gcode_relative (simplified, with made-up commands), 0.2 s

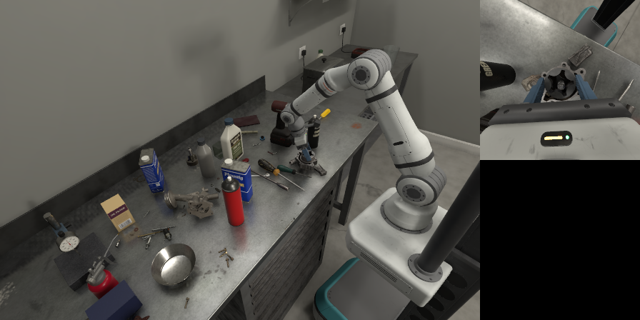R 509 11 64, -29 -25 -92, -68 73 2, 61. Base. Camera -107 782 853, 65 -41 -64, -60 -79 -10

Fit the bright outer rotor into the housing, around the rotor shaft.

G91 G1 X-0.1 Y0.1 Z0.0 A0.0 B0.0 C1.0 S51.3
